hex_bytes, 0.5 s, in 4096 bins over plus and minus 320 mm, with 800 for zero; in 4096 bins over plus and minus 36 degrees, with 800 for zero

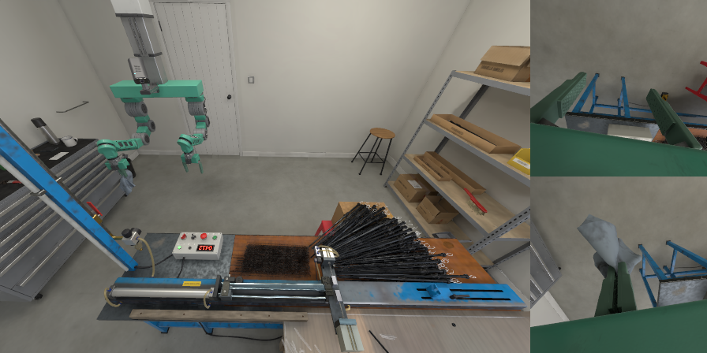R -968 810 949, 0 100 0, 99 0 11, 2. L -511 808 1024, 0 100 0, 99 0 -12, 104. Base. Camera 1782, 1 64 77, 100 -1 0

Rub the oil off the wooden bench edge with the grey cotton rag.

800800800800800800FFF8008008008008008000008EDBC481F
